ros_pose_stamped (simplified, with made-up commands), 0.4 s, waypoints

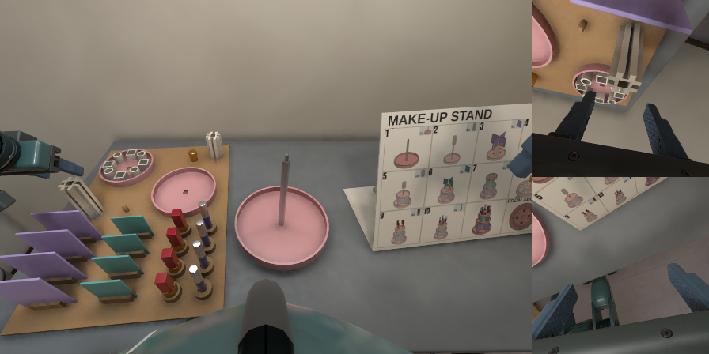R 302 -351 319, -1 -1 -100, -16 -99 1, 110. L 476 436 152, 55 5 -84, -9 100 0, 59. Base. Camera 111 0 498, 71 0 -70, 0 -100 0
right_pose: {position: {x: 0.3018, y: -0.3506, z: 0.3195}, orientation: {x: 0.997, y: -0.078, z: -0.004, w: 0.005}}
right_gripper: {position: 0.1100}
left_pose: {position: {x: 0.4757, y: 0.4357, z: 0.1517}, orientation: {x: -0.042, y: 0.957, z: 0.013, w: 0.286}}
left_gripper: {position: 0.0589}
base: {forward: 0.0000, left: 0.0000, turn_left: 0.000}

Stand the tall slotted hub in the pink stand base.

right_pose: {position: {x: 0.3019, y: -0.3509, z: 0.3193}, orientation: {x: 0.997, y: -0.076, z: -0.004, w: 0.004}}
left_pose: {position: {x: 0.4749, y: 0.4343, z: 0.1298}, orientation: {x: -0.037, y: 0.957, z: 0.011, w: 0.287}}
base: {forward: 0.0004, left: -0.0004, turn_left: 0.000}
